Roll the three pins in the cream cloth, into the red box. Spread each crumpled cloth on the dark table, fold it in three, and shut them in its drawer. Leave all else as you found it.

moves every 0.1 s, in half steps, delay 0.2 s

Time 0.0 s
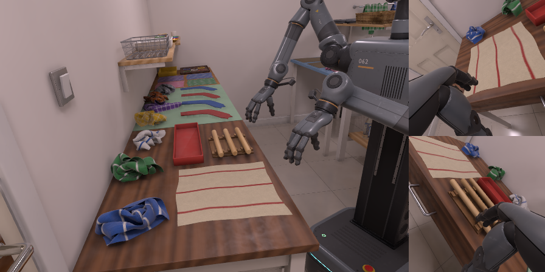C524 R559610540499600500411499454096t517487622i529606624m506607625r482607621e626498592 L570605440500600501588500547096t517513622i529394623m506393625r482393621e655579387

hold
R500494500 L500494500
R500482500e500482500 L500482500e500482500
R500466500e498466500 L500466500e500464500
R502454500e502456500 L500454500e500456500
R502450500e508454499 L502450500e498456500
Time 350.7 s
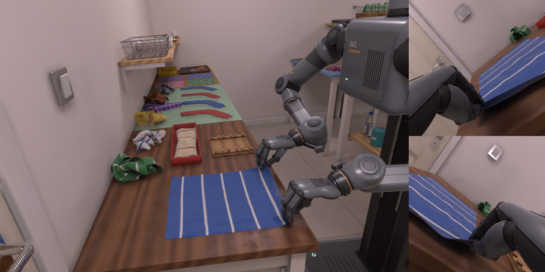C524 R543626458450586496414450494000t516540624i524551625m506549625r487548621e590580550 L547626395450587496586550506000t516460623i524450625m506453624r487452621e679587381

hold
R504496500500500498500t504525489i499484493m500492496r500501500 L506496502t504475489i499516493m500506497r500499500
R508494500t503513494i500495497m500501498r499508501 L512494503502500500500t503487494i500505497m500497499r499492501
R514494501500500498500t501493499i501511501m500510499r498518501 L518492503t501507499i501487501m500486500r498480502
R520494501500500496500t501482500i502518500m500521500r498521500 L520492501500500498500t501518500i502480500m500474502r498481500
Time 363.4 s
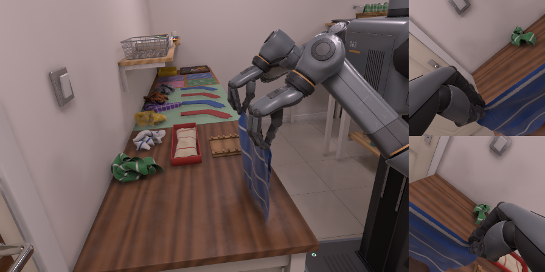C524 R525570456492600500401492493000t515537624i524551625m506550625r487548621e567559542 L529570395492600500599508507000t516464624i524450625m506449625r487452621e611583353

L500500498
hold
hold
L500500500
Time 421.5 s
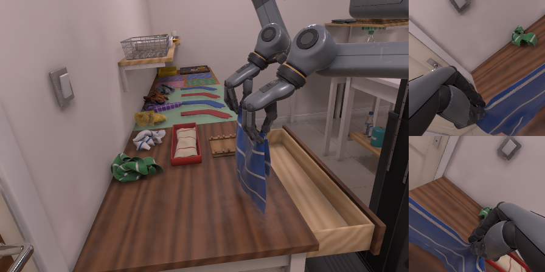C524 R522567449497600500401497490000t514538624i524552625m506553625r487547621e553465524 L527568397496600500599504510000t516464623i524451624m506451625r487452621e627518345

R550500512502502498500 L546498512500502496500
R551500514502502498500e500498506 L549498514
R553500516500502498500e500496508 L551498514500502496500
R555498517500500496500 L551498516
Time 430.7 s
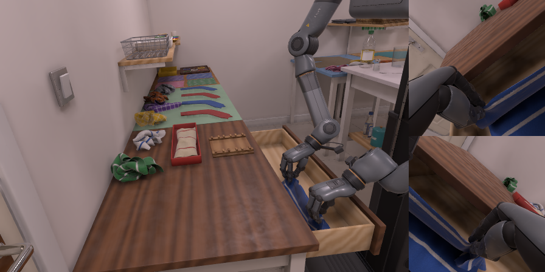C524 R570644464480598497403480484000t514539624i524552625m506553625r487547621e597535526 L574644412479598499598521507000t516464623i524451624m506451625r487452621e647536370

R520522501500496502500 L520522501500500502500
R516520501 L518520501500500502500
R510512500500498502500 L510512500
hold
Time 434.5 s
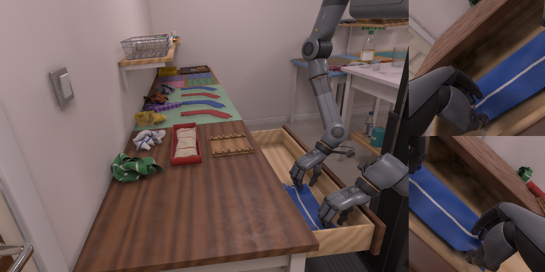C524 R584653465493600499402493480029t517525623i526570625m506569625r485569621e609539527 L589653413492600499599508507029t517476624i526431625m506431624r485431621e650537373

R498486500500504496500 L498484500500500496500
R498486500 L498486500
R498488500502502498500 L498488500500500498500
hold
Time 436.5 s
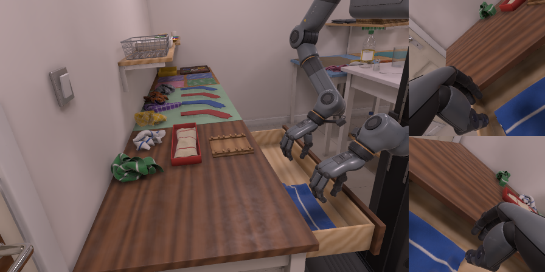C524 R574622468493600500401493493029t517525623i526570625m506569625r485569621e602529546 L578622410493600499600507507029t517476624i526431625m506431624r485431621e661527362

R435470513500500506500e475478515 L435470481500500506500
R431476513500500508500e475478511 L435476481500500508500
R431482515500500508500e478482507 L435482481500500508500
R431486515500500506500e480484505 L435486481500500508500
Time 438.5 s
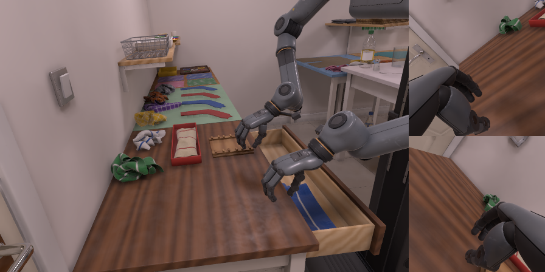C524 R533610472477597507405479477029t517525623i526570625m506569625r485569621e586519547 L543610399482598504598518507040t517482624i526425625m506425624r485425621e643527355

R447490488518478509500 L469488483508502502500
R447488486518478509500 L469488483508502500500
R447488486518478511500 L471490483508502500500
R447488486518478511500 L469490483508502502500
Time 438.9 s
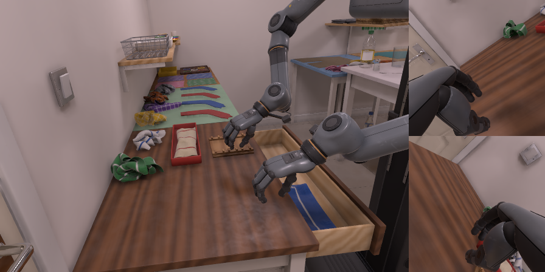C524 R520608469468593516412477458029t517525623i526569625m506569625r485569621e579516542 L535608395480598510598519507040t517482624i526425625m506425624r485425621e639526354

R447490488518478509500e471482475 L469490483508502502500
R447490488518478509500e469480473 L471490483508500502500
R450490488516480509500 L471490485506500502500
R452490488516480509500 L473490485506502500500
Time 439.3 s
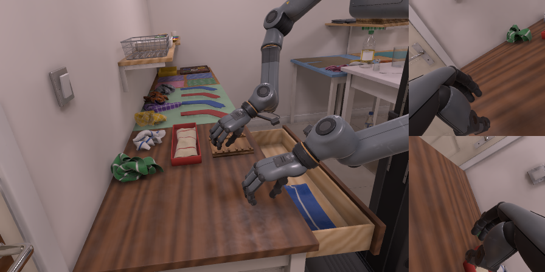C524 R507605466458588522422478441029t517525623i526570625m506569625r485569621e573513537 L528605392479596516598520507040t517482624i526425625m506425624r485425621e635525352

R456490490516482507500 L475490487506502500500
R458490490514484507500 L477492487506500502500
R462492490512484507500 L479492487506500502500
R468494493510486506500 L482492489
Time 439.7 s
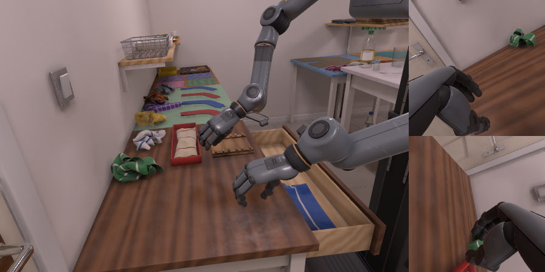C524 R498603464450583526432481429029t517525623i526570625m506569625r485569621e569510531 L523604389479596521598520507040t517482624i526425625m506425624r485425621e631523350

R482498497 L490496494502500500500
R494498500502498500500
hold
hold
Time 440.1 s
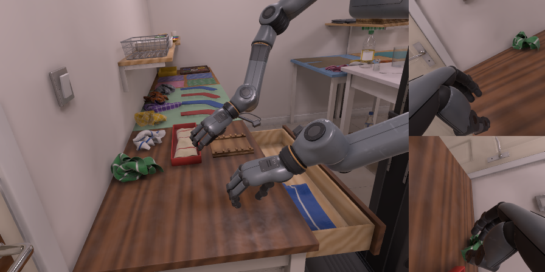C524 R491602463445579527439484422029t517525623i526569625m506569625r485569621e567509528 L519602387478595524598521508040t517482624i526425625m506425624r485425621e628523350

hold
hold
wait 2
Re494498502 Le496500492
L500498500
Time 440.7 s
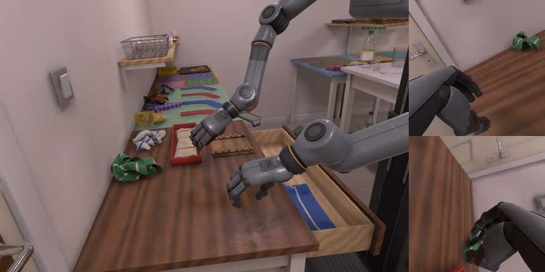C524 R491601463445579527439484422029t517525623i526570625m506569625r485569621e567509528 L519602387478595524598521508040t517482624i526425625m506425624r485425621e628523350

Re494504508 Le497502488
Re494506510 Le499504486
Re493506512 Le499506484
Re493506514 Le497506484
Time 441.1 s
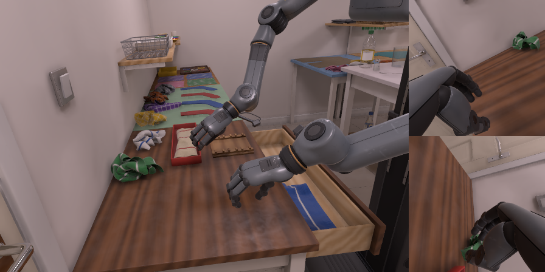C524 R491602463445579527439484422029t517525623i526569625m506569625r485569621e566509528 L519602387478595523598521508040t517482624i526425625m506425624r485425621e628523348

Re493508514 Le497506482
R500498500e493510514 Le497506482
Re493510516 Le497506480
Re491510516 Le497508480
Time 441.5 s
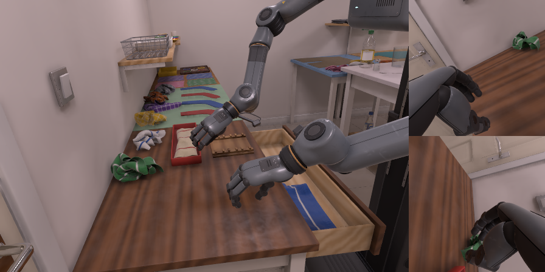C524 R491601463445579527439484422029t517525623i526569625m506569625r485569621e565511531 L519602387478595524598521508040t517482624i526425625m506425624r485425621e627524344

R500498500e491512516 L502500502e497508480
Re493512516 Le495508480
Re493512514 Le495508480
Re493512514 Le495508482
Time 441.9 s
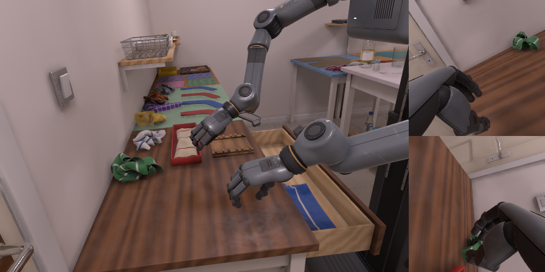C524 R491601463445579527439484422029t517525623i526570625m506569625r485569621e563513534 L519602387478595523598521508040t517482624i526425625m506425624r485425621e627526340

Re493512512 Le497508482
R498498500e495514512 Le497508484
Re495514512 Le497508486
Re495512512 Le497508486
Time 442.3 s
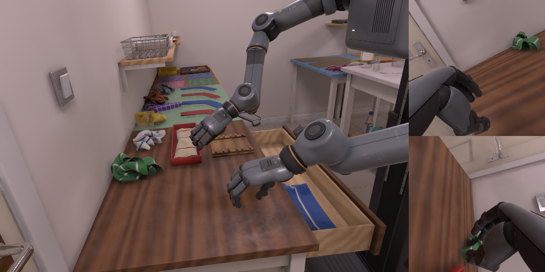C524 R491601463445579527439484422029t517525623i526569625m506569625r485569621e562516537 L519602387478595524597521508040t517482624i526425625m506425624r485425621e626528336

Re495514512 Le497508486
Re495514512 Le497508486
Re498514510 Le497508488
Re498512510 L500500500e498506490
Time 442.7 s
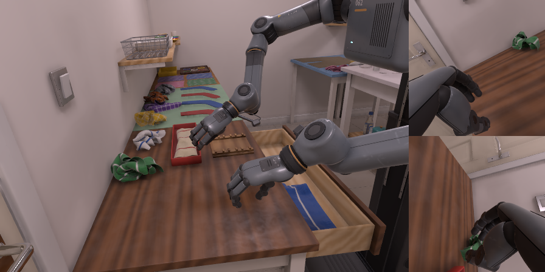C524 R491601463445579527439484422029t517525623i526569625m506569625r485569621e561519540 L519602387478595524597521508040t517482624i526425625m506425624r485425621e625530333

Re498512508 Le498506490
Re498512508 Le498506490
Re500514508 Le498506490
R498500500e500514508 L500500500e498506492
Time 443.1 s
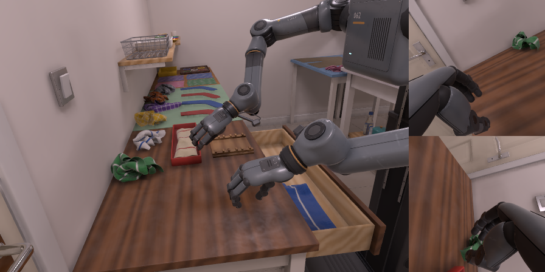C524 R491601463445579527439484422029t517525623i526569625m506569625r485569621e560522542 L519602387478595524597521508040t517482624i526425625m506425624r485425621e625532331

Re500514508 Le498506494
Re500514508 Le500506494
Re502514508 Le500506494
Re502514506 L502500502e500504494
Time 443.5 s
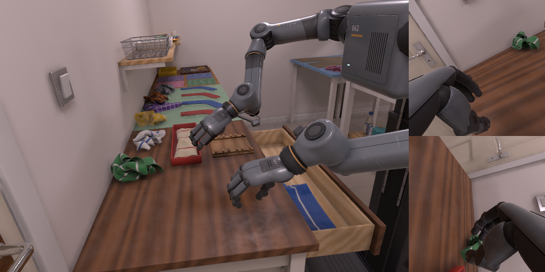C524 R491601463445579527440484422029t517525623i526569625m506569625r485569621e560525544 L519602387478595524597521508040t517482624i526425625m506425624r485425621e624533329

R500500500e502512506 Le498506498
Re502510504 L500502500e500504498
Re500510502 Le500504498
hold
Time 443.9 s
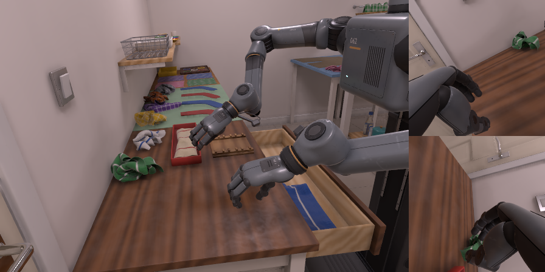C524 R491601463445579527439484422029t517525623i526569625m506569625r485569621e561528545 L519602387478595524597521508040t517482624i526425625m506425624r485425621e624534328

Re500508502 Le500504498
hold
Re500506502 Le502504498
R500500500 L500500500
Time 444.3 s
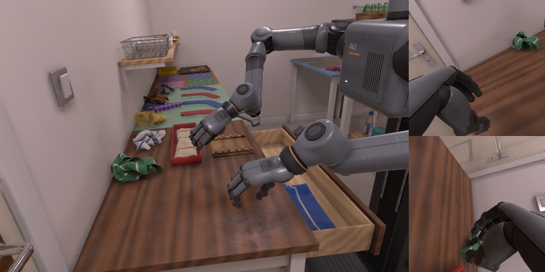C524 R491601463445579527439484422029t517525623i526569625m506569625r485569621e561529546 L519602387478595524597521508040t517482624i526425625m506425624r485425621e625535328

hold
hold
hold
R498502500
R484506499506494502500
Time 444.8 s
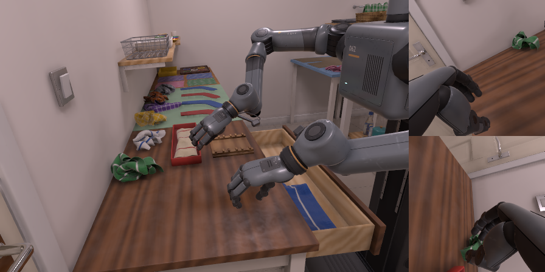C524 R491601463445579527439484422029t517525623i526570625m506569625r485569621e561530546 L519602387478595524597521508040t517482624i526425625m506425624r485425621e625535328

R468512499512488503500
R456516498516486503500
R450520500516484503500
R448522500516484503500
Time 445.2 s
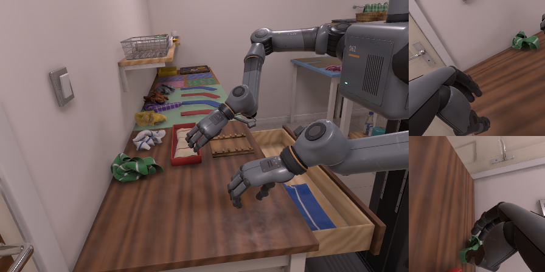C524 R488602462443577528443487419029t517525623i526570625m506569625r485569621e560530545 L519602387478595524597521508040t517482624i526425625m506425624r485425621e625535328

R446524504514486505500e485508471
R446526504512488503500e485508467
R444528505508492502500
R446528506504496502500
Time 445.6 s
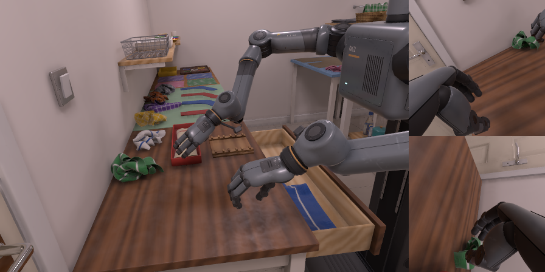C524 R475608463437572530454497411029t517525623i526570625m506569625r485569621e557531539 L519602387478595524597521508040t517482624i526425625m506425624r485425621e625535328

R450530508502498500500
R454530510
R457528512
R461528512
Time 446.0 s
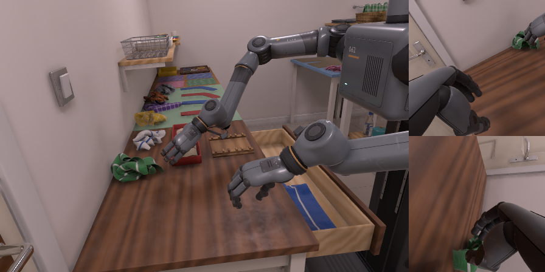C524 R463614464436571531456500410029t517525623i526570625m506569625r485569621e555536532 L519602387478595524597521508040t517482624i526425625m506425624r485425621e625535328

R467522511
R484514505
hold
hold
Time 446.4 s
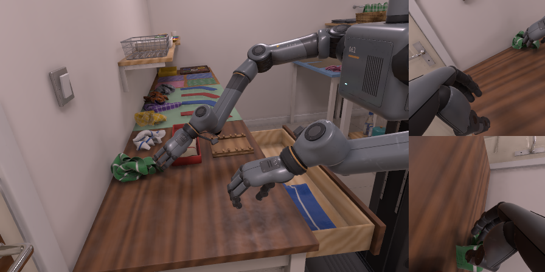C524 R455619467436571531456500410029t517525623i526570625m506569625r485569621e554543527 L519602387478595524597521508040t517482624i526425625m506425624r485425621e625535328

hold
R494506504
R488514505
R484518505
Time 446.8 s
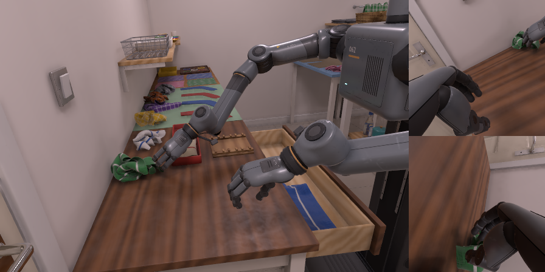C524 R455619466436571531456499410029t517525623i526570625m506569625r485569621e554544527 L519602387478595524597521508040t517482624i526425625m506425624r485425621e625535328

R482520505
R482520507
R482520505
R484518505
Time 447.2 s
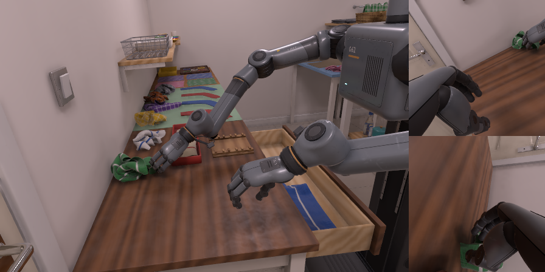C524 R451624468436571531456500410029t517525623i526570625m506569625r485569621e555548524 L519602387478595524597521508040t517482624i526425625m506425624r485425621e625535328

R488516503
R492508504
hold
hold
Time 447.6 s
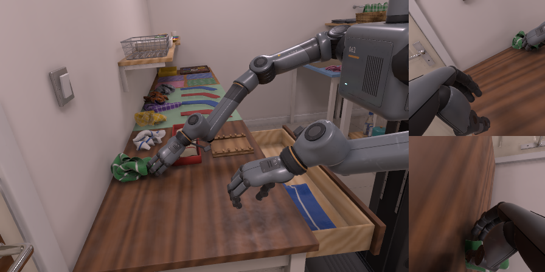C524 R448627469436571530456499410028t517525623i526569624m506569625r485569621e555553520 L519602387478595524597521508040t517482624i526425625m506425624r485425621e625535328

hold
Rt500503500i500498500m500497500r500498500
Rt500505500i500496500m500494500r500496500
Ri500495500r500496500
Rt500504500i500495500m500494500r500496500
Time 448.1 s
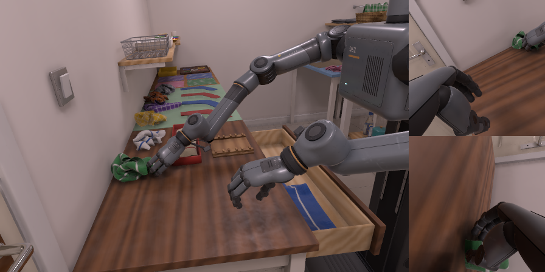C524 R448627469436571530456499410026t517526623i526569625m506568625r486568621e556554520 L519602387478595524597521508040t517482624i526425625m506425624r485425621e625535328

Rt500503500i500495500m500494500r500496500
Rt500503500i499494500m500494500r500496500
Rt500503500i499494499m500494499r500496500
Rt500504500i499494499m500494499r500496500
